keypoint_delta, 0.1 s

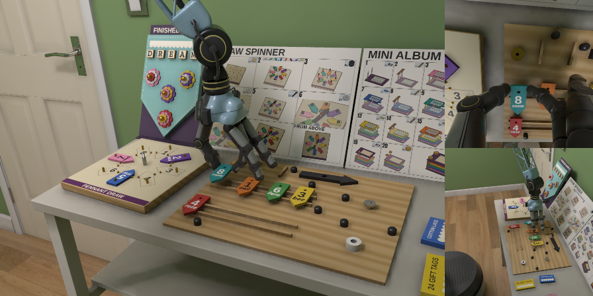R -29 441 918, 3 100 0, 88 -3 -48, 30, tips 0 -28 176, 30 106 172, 0 25 178, -30 99 174. Camera 495, -3 40 92, 100 8 0

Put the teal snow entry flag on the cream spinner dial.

R475472520513499490488500509t500502499i500508494m500496499r500509495
